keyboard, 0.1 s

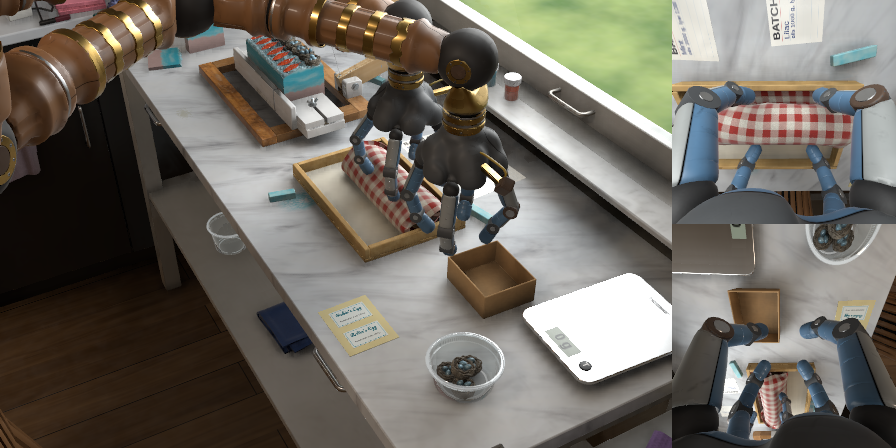R 152 831 1073, -1 100 0, -94 -1 34, 68, tips 0 -44 179, 44 0 179, 0 43 179, -44 0 179. L 88 899 1329, 0 100 0, 94 0 -33, 114, tips 0 66 179, 66 0 179, 0 -67 179, -67 0 179. Base. Camera 965, -2 61 80, 100 4 0

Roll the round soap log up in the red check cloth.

R> x1 L> d6 r3 w2 x1
